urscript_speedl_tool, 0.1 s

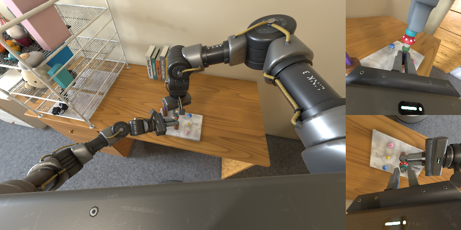R 20 556 371, 0 100 0, -93 0 -37, 21. L 17 638 370, 92 25 31, 32 0 -95, 9. Camera 1469, 0 84 54, 100 0 0

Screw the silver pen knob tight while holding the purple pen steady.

speedl(in_tool([0.000, 0.000, 0.000, 0.00, 0.00, 0.00]), a=5) # right
rq_move(198) # right
speedl(in_tool([0.000, 0.000, 0.000, 0.00, 0.00, 0.00]), a=5) # left
rq_move(255) # left
